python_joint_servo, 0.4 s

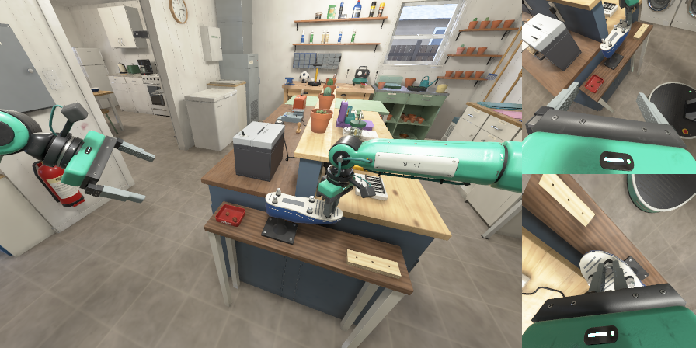R joints 109 35 -110 100 -77 79 -161, 592 -159 193, 0 0 -100, -66 75 0, 15. L joints 36 86 -9 124 118 -67 137, 469 324 373, 41 -64 -65, -91 -26 -32, 110. Torso joints 588. Base. Camera 142 11 619, 83 9 -55, 11 -99 0
right.servo_j([1.899, 0.618, -1.926, 1.741, -1.335, 1.373, -2.816])
right.gripper.move(0.015)
left.servo_j([0.635, 1.497, -0.161, 2.162, 2.068, -1.171, 2.384])
left.gripper.move(0.110)
torso.move(0.588)
base.move(0.000, 0.000, 0.000)

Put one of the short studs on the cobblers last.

right.servo_j([1.924, 0.608, -1.967, 1.738, -1.313, 1.346, -2.332])
right.gripper.move(0.000)
left.servo_j([0.643, 1.488, -0.164, 2.160, 2.061, -1.179, 2.390])
